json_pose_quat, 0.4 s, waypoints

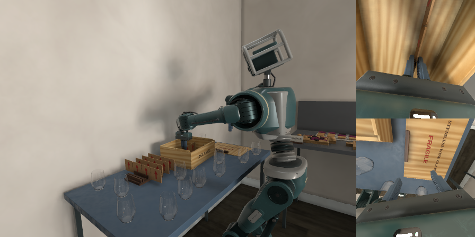R 339 -235 979, 1 1 -100, 34 -94 0, 76. L 557 38 860, 0 0 -100, 100 7 0, 10. Base. Camera -281 1076 1281, 64 -75 -15, -77 -64 -4
{"right": {"position": [0.339, -0.235, 0.979], "rotation": [0.002, -0.985, -0.172, -0.005], "gripper": 0.076}, "left": {"position": [0.557, 0.038, 0.860], "rotation": [0.000, -0.683, -0.730, 0.000], "gripper": 0.010}, "base": [0.000, 0.000, 0.000]}

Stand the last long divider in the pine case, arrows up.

{"left": {"position": [0.557, 0.038, 0.859], "gripper": 0.022}}
